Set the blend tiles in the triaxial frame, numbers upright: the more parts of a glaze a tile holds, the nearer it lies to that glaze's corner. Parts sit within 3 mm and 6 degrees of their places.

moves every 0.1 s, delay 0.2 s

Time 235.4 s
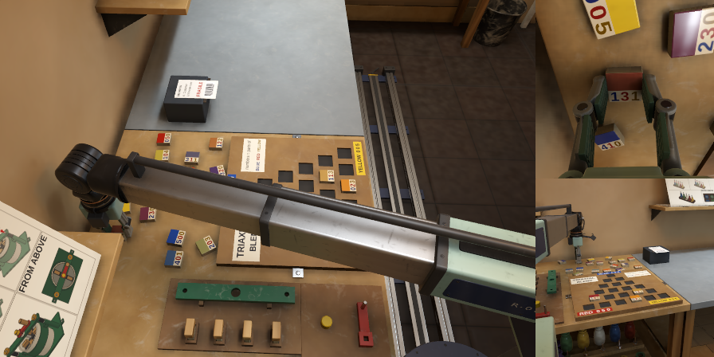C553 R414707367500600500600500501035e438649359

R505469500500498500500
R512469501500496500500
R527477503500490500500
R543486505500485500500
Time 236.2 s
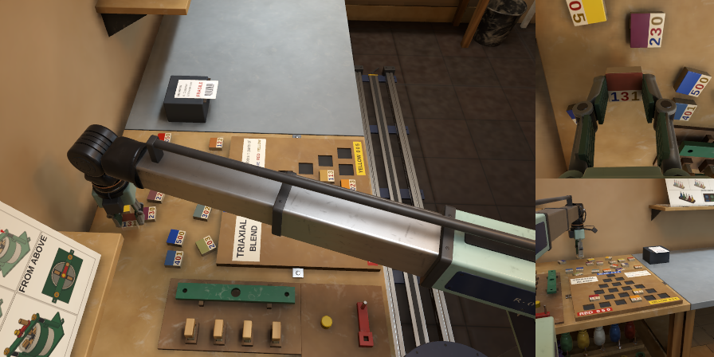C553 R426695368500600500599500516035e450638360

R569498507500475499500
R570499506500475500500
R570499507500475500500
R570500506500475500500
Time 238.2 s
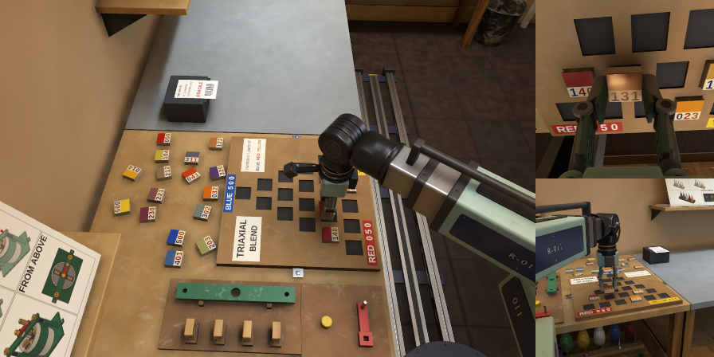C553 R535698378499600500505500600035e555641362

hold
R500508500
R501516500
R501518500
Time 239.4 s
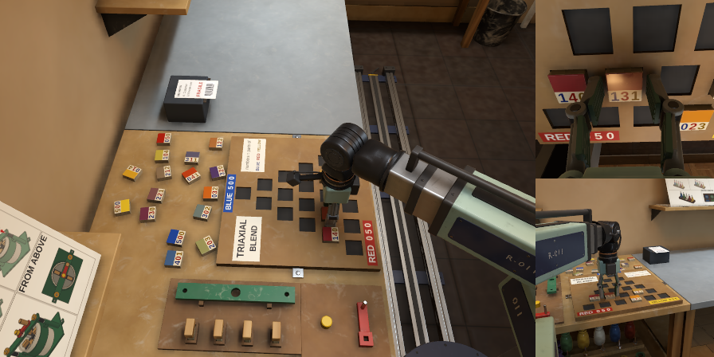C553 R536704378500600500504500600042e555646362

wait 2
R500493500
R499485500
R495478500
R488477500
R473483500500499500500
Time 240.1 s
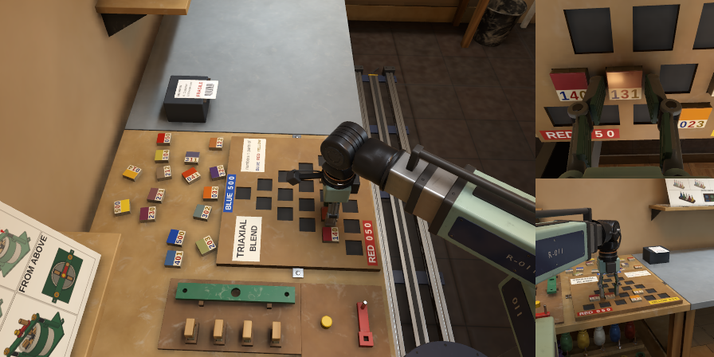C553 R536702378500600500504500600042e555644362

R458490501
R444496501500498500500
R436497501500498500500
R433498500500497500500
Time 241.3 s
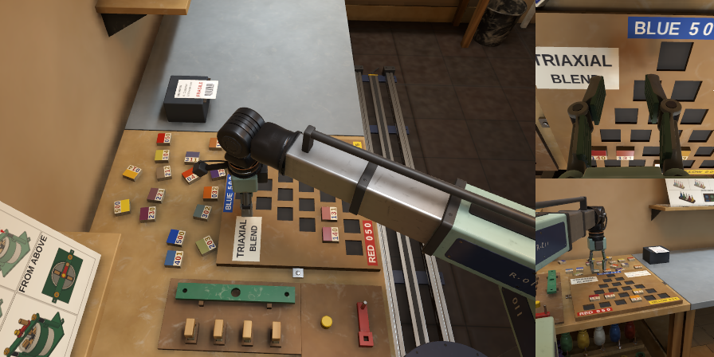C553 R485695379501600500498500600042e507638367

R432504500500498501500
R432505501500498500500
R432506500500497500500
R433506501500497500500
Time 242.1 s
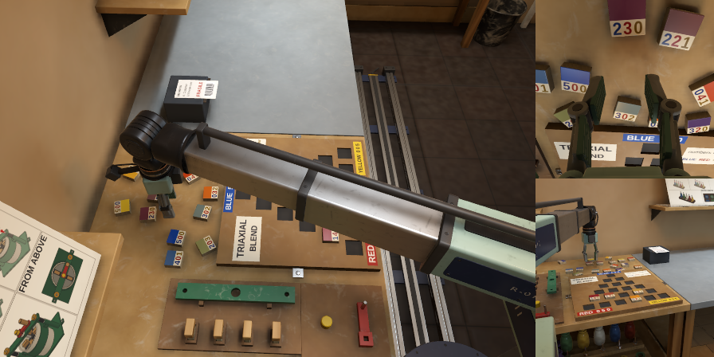C553 R440698379501600500492500600042e463641369

R486501500
hold
hold
hold
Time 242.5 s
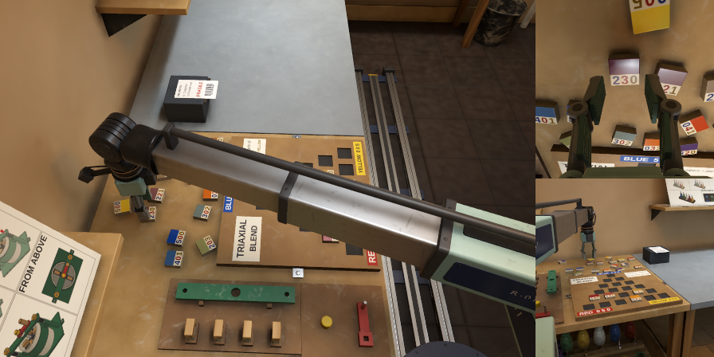C553 R428699379500600500490500600042e451642370

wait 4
R500500501
hold
hold
R501511500
R501521500
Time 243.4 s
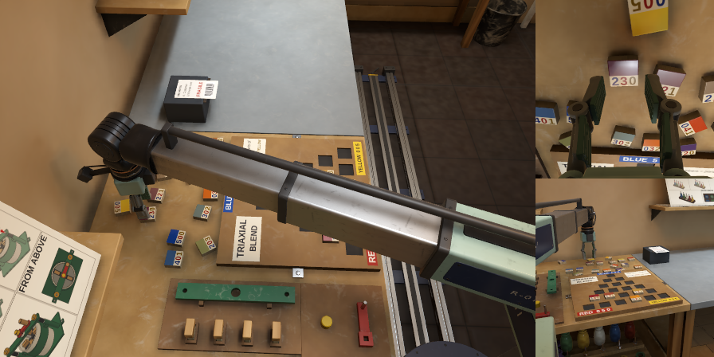C553 R428699380500600500490500600042e451642370

R501524500
R500519500
hold
hold
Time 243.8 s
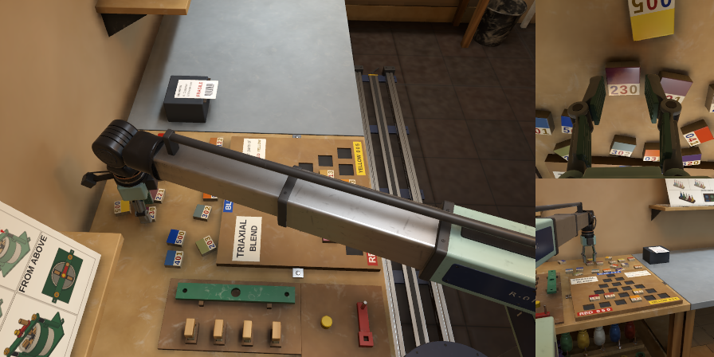C553 R428705380500600500490500600042e451646370

hold
R500500500500500500485
hold
hold
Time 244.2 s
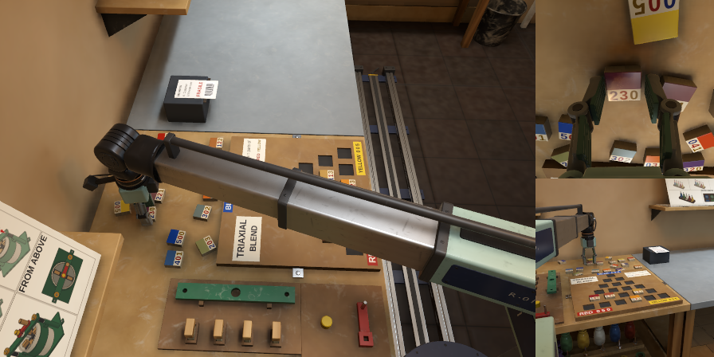C553 R428706380500600500490500600042e451648370

hold
hold
R500500500500500500491
hold
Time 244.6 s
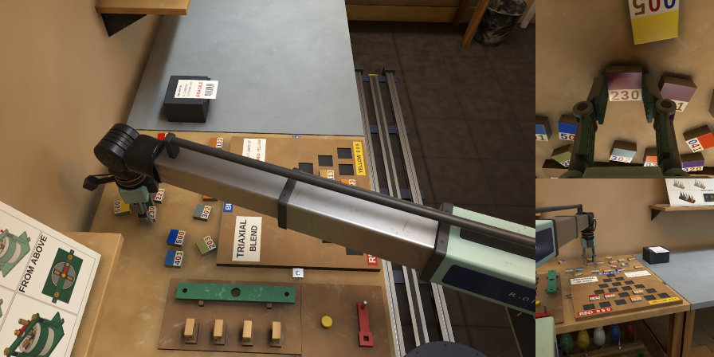C553 R428707380500600500490500600035e451648370

hold
R500490500
R501479500
R505470499
R512469499
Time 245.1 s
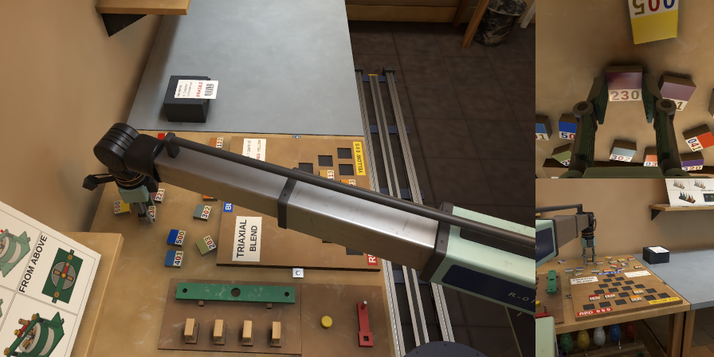C553 R428705380500600500490500600035e451648370

R526476498500501500500
R541485497500502500500
R555493495500503500500
R562496495
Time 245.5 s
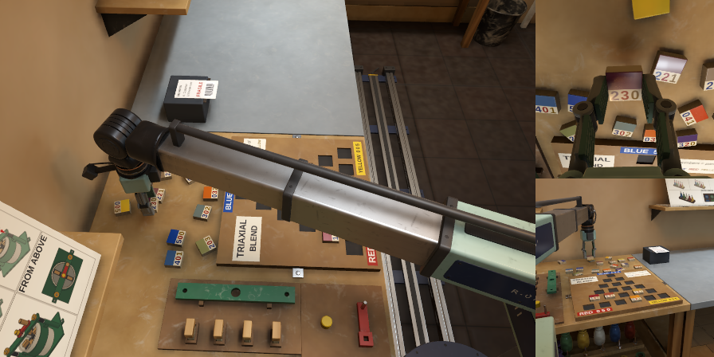C553 R433696379500600500491500600035e455640370

R565497495500503500500
R566498495
R566499495499503500500
R566499494500503500500
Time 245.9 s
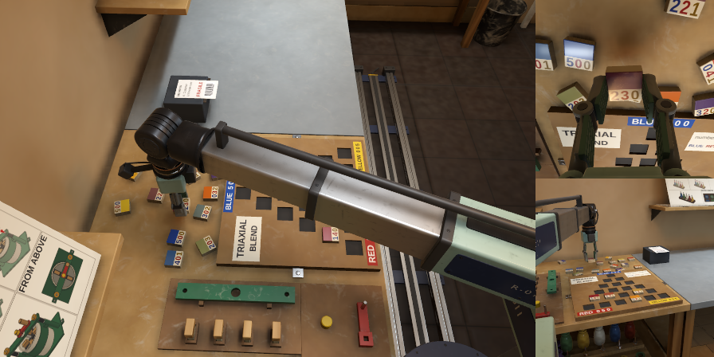C553 R453694378500600500494500600035e474638368

R567500495500503500500
R567501495500503499500
R566503495
R566504495500503499500
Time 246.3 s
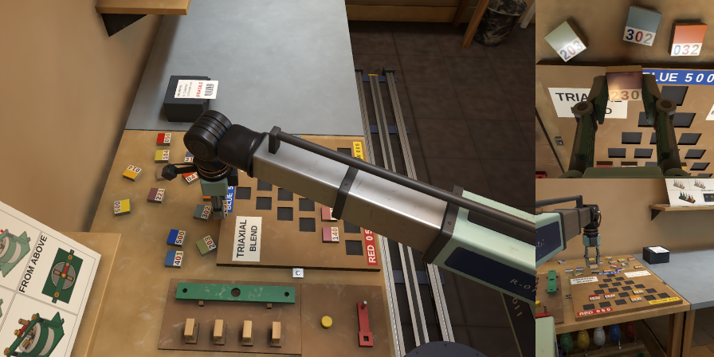C553 R475694376499600500497500600035e495638365

R566504495
R566505494500503500500
R566506495500503500500
R564506494
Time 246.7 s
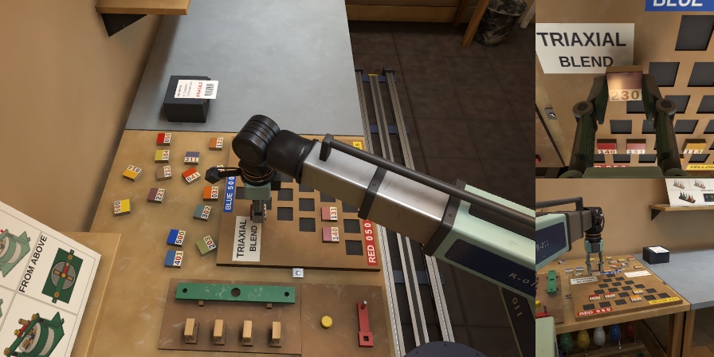C553 R497695374500600500500500600035e517639362

R557506495500502499500
R545505496500502499500
R528503498
hold
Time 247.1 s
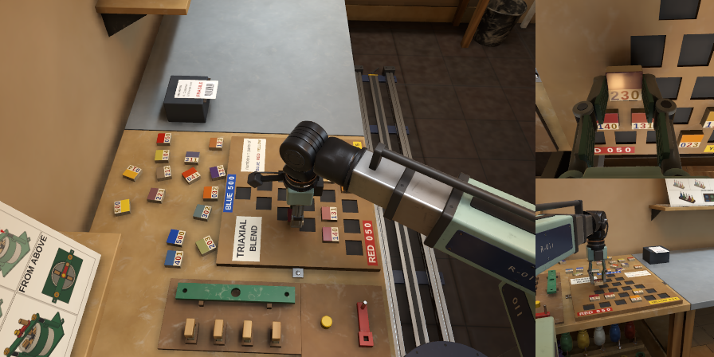C553 R518697372500600500503500600035e537640359

R504500500
hold
hold
R501508500
R501515500
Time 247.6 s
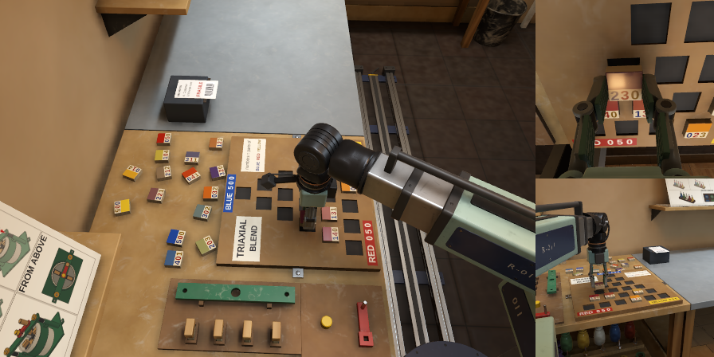C553 R523698372500600500504500600035e544641358

R501518500
R500515500
hold
R500505500500500500510
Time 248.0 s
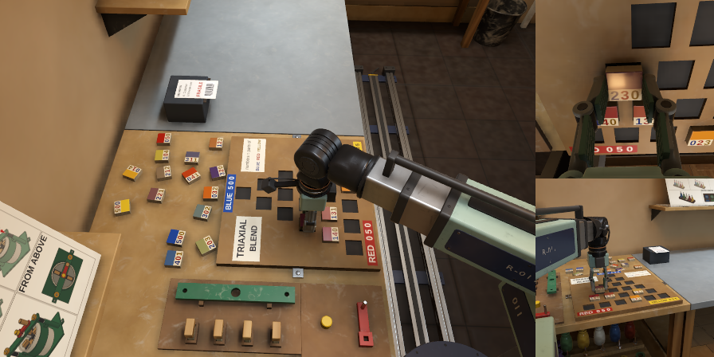C553 R523702372500600500504500600035e544644358

R500502500500500500507
hold
hold
hold
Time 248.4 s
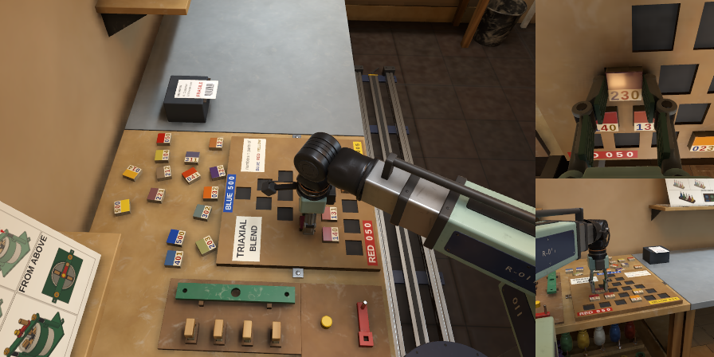C553 R523704372500600500504500600042e544646358

hold
R500492500
R499484500
R495477499500499501500
R488477497500498501504
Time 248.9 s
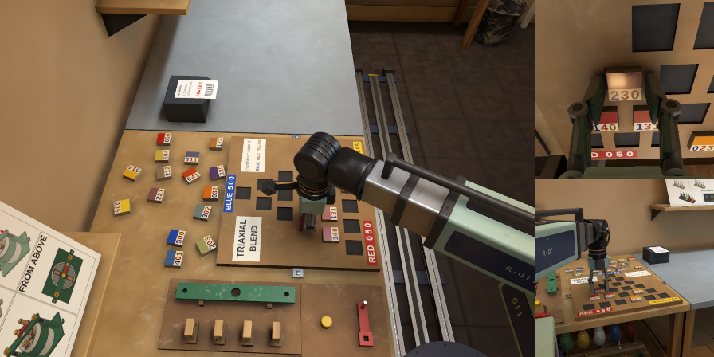C553 R523703372500600500504500600042e544646358

R472483493500497502500
R456489489500496503500
R441493486500494504500
R433495484500493505500
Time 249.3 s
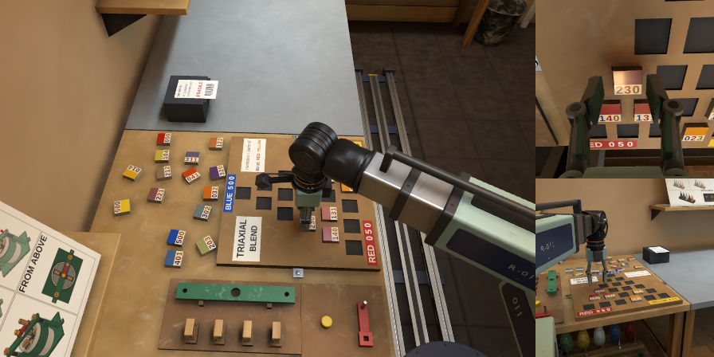C553 R518696370499600500502500600046e541640357

R429495483500493505500
R427495483499493505500
R427496483499493505500
R428496483499492506500
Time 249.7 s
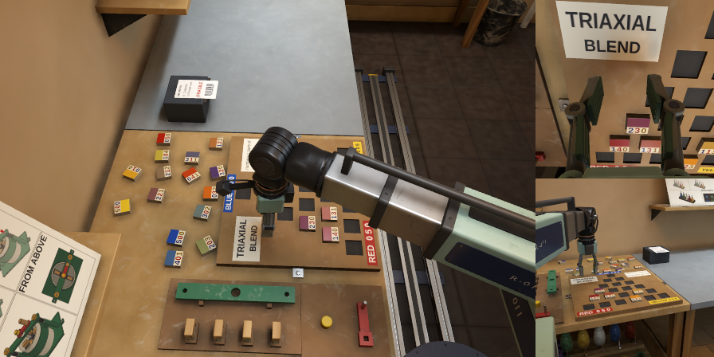C553 R496694365494600500494500600046e524638354

R428498482499492506500
R428498482499492506500
R428499483499493505500
R427500483499493506500
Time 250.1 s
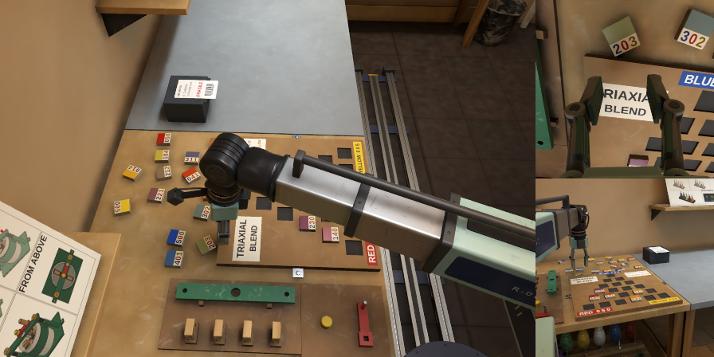C553 R472693360488599498485500599046e504637352

R428501483499493505500
R428501482499493506500
R428502482498493505500
R428502482498493505500
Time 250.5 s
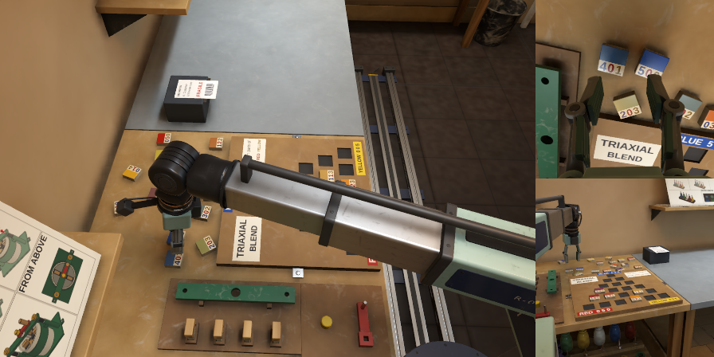C553 R448693354483598496477500597046e484638349

R427503483498493505500
R429504483498493505500
R438503485499493505500
R451503488499495504500
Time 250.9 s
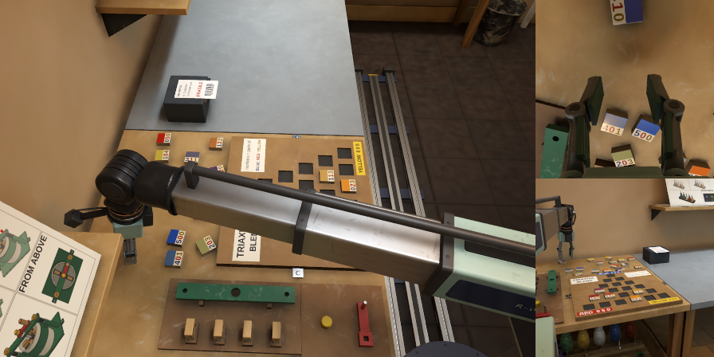C553 R424694349478597493469500595046e463639346

R470502492
R485501496
R496500499500499501500
hold
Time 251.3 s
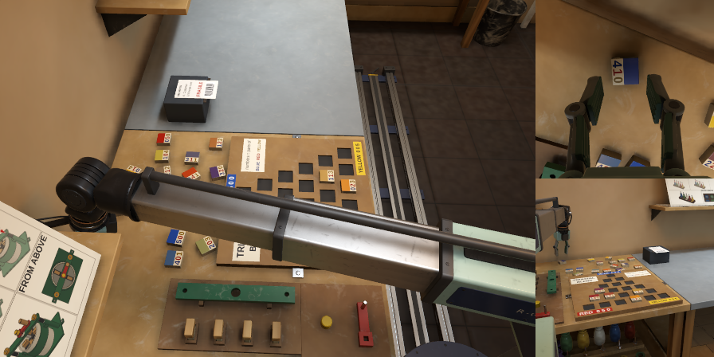C553 R408695345475596490464500593046e448640344

hold
hold
R500512501
R500524501
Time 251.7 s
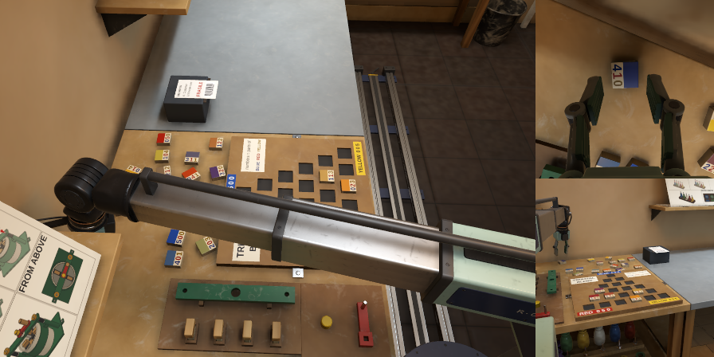C553 R408695345474596490463500593046e447640344

R500529500
R500524500
R500517500
R500513500
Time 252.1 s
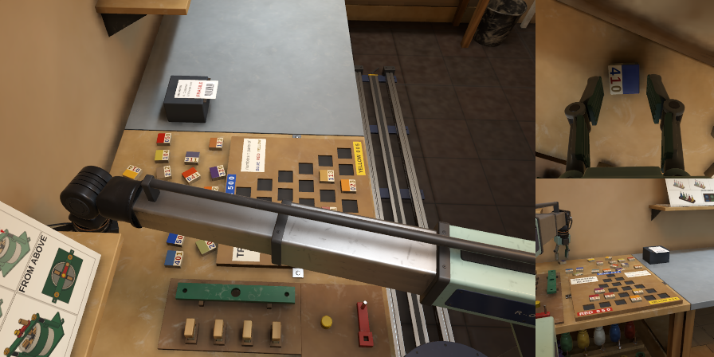C553 R408702345474596490464500593046e447645344

R500509500
R500504500
hold
R500500500500500500481
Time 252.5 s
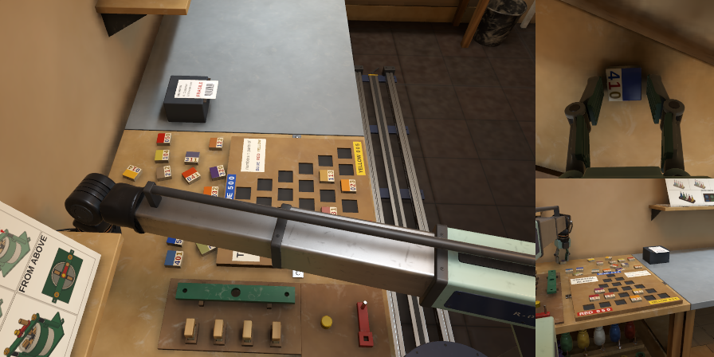C553 R408706345474596490464500593046e447650344

hold
hold
hold
hold
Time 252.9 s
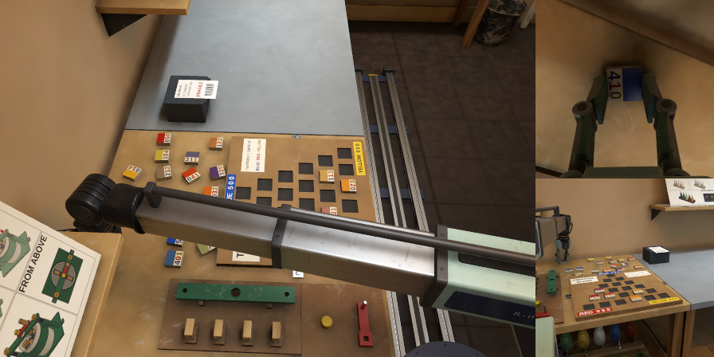C553 R408706345474596490464500593035e447650344

R500500500500500500491
hold
hold
R500489500
R501478500
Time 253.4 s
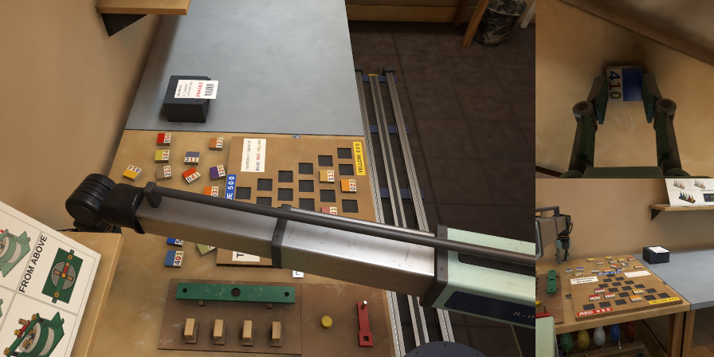C553 R408706345474596490464500593035e447650344

R504469502500498500500
R511469505500496500500
R525477512500491500500
R539486519500486500500
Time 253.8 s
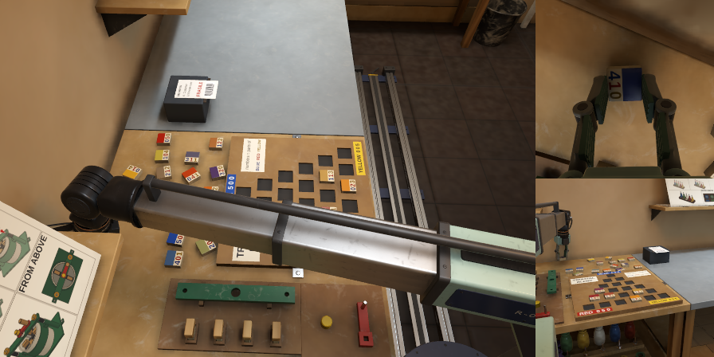C553 R409699345474596490463500593035e447645344

R552493525500481500500
R558496528499478500500
R561497529499477500500
R562498530500476500500
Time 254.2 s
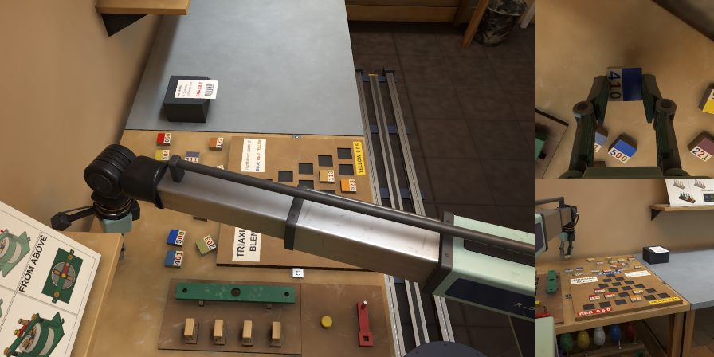C553 R421694351476596486448500586035e457640350

R562499530500476499500
R563500530500476499500
R563500530500477499500
R563501531500477500500
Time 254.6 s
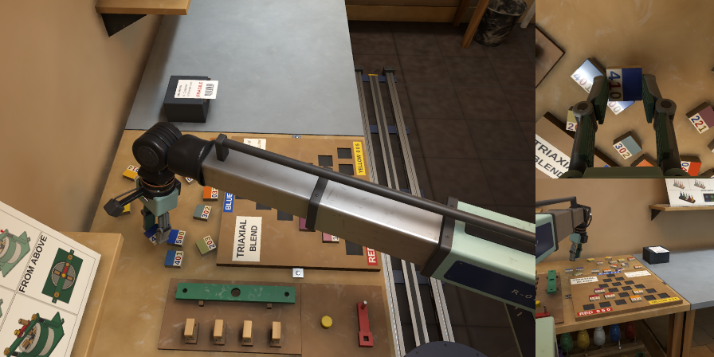C553 R442694361481596480427500568035e474639362

R562502530500477500500
R562504530500477500500
R562505530500477500500
R563505530501477499500
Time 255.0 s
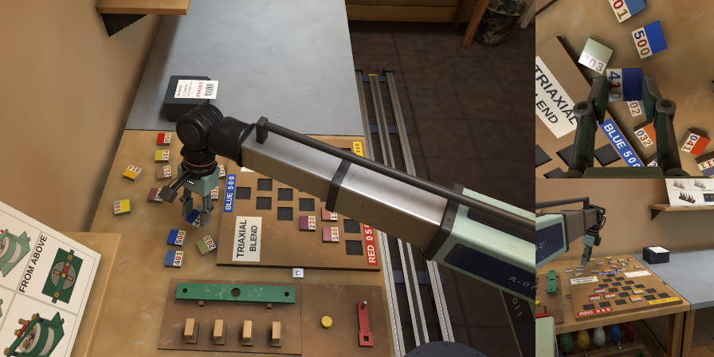C553 R463694371487596475412500547035e491639372

R563506530501476499500
R561506529500477499500
R553506526500480500500
R542505522500484500500
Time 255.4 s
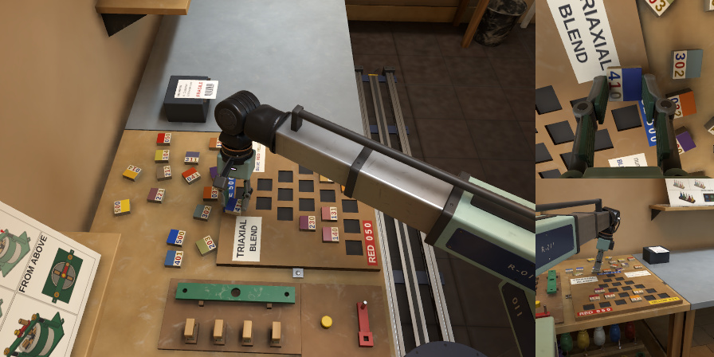C553 R484696381494596473402500522035e506641381

R527503513
R513501506500495499500
hold
hold
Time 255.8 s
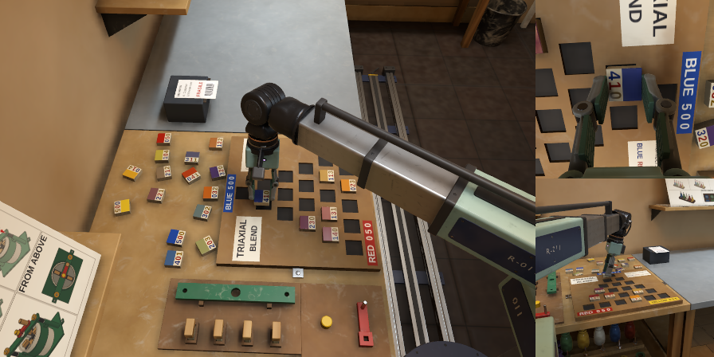C553 R497698387498596472400500505035e517642388

hold
R500508500
R499516501
R499519501
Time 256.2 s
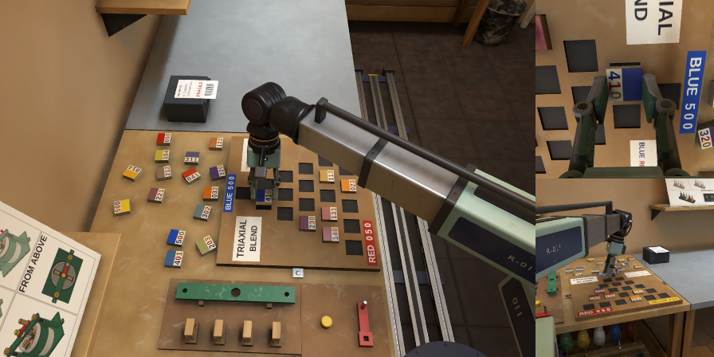C553 R498698387499596472400500504035e518642388

R500515500
R500509500
R500505500501500501510
R500502500501500500504
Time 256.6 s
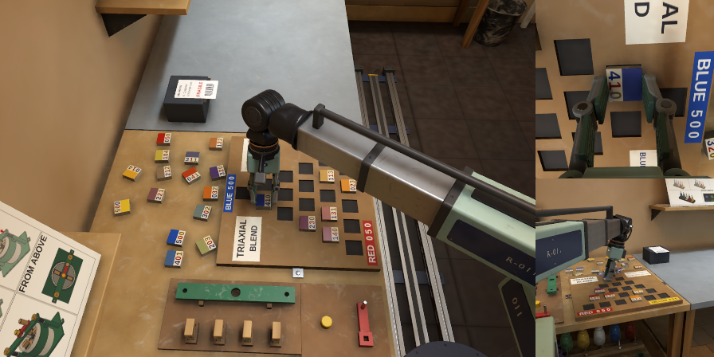C553 R497703388499596472400500504035e517647388

hold
R500501500500500500500
R500500500
hold
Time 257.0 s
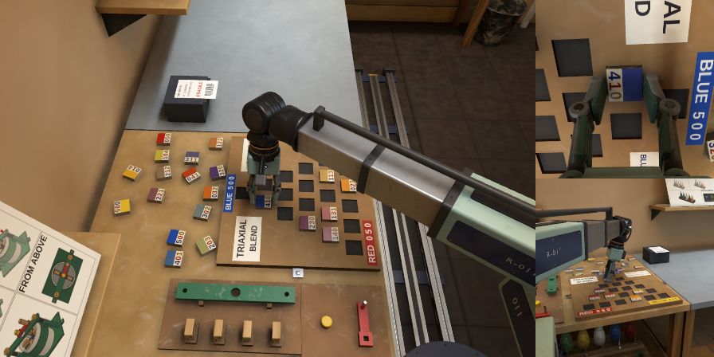C553 R497704388499596473400500504039e518648388

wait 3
R500492500
R499484500
R495478501
R489478503501501500507
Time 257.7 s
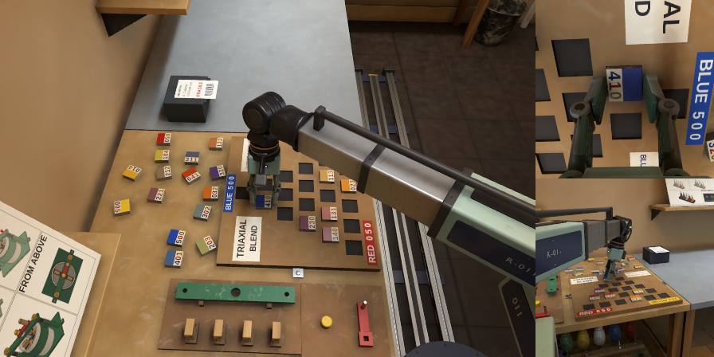C553 R497703388499596473400500504039e518647388

R473484507502503500500
R458490511504505500500
R444494515505507499500
R437497517506508499500
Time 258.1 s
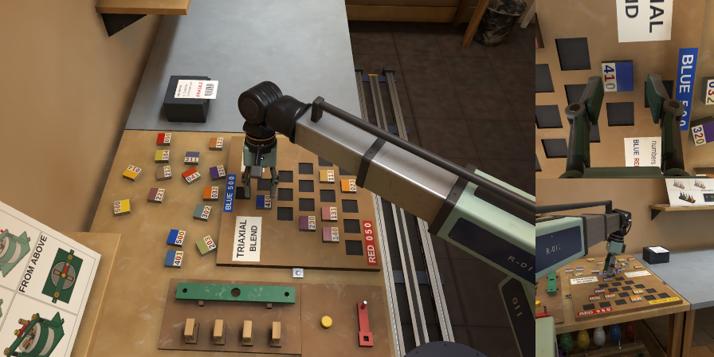C553 R494696388499596474400500505046e515641388

R433498518506509499500
R433499518506509499500
R432500518506509499500
R433501518507508499500
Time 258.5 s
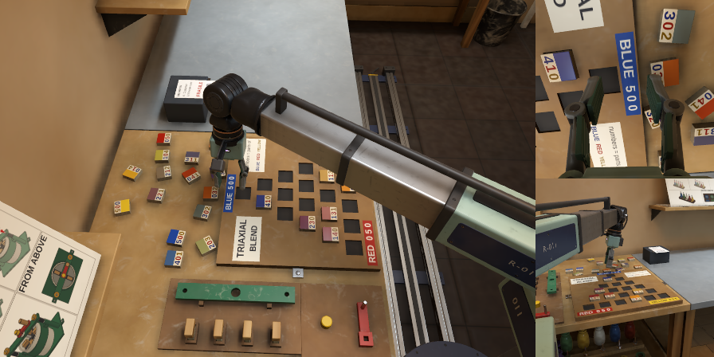C553 R475695394498598480401501513046e497639391

R432502518507508499500
R432504518507508499500
R433505518506509499500
R433506518506509499500
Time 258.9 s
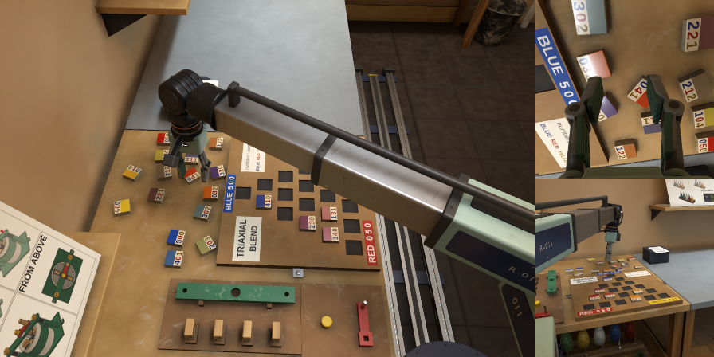C553 R452695400498599487403501523046e475639394

R433507518506509499500
R435508517506508498500
R443507515505507498500
R454506513505506499500
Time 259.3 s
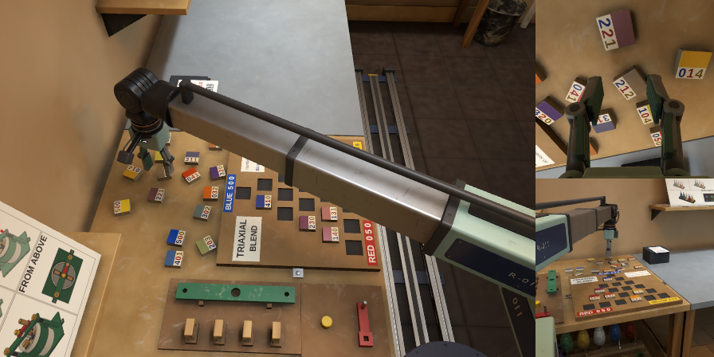C553 R430697406498600494406500533046e453640398

R471503508
hold
hold
R500500500
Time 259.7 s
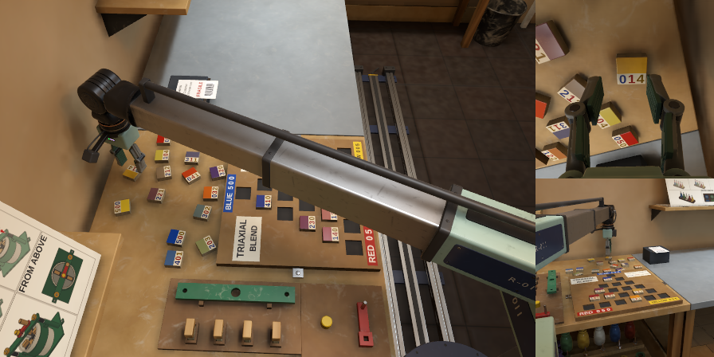C553 R414699411500600500408500540046e436642400

hold
hold
R500511500
R500520500
R500524500
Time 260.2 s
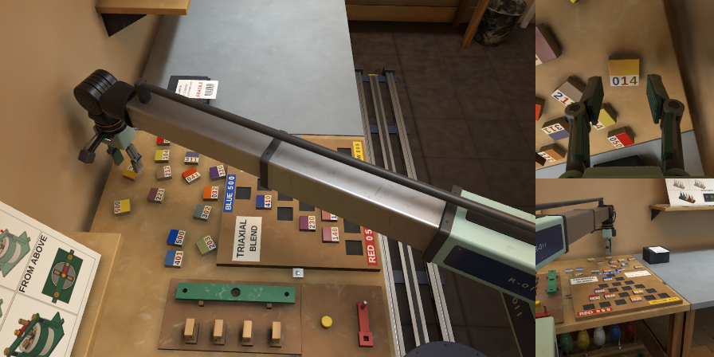C553 R413699411500600500408500540046e435642399

R500519500
hold
hold
hold
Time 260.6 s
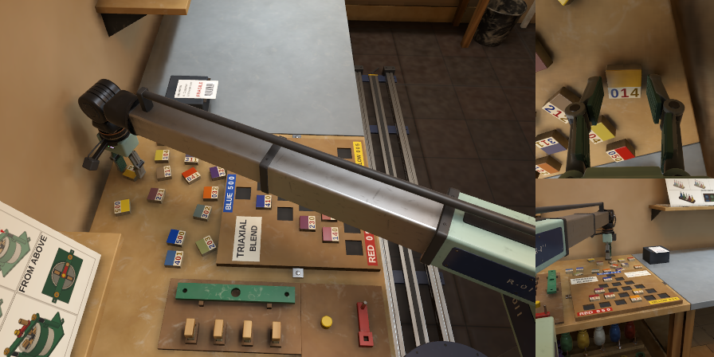C553 R413706411500600500408500540046e435648400

R500500500500500500481
hold
hold
hold
